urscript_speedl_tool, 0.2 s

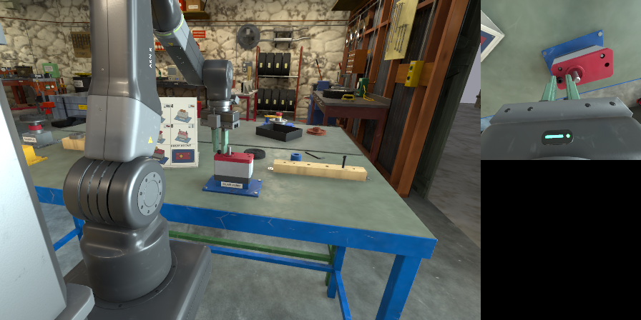R -59 239 722, 0 100 0, 91 0 -41, 18. Base. Camera 367, 1 36 93, 100 -2 0

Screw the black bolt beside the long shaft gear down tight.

speedl(in_tool([0.001, -0.001, -0.002, 0.00, 0.00, -0.02]), a=5)
rq_move(255)
set_base([0.000, 0.000, 0.00])
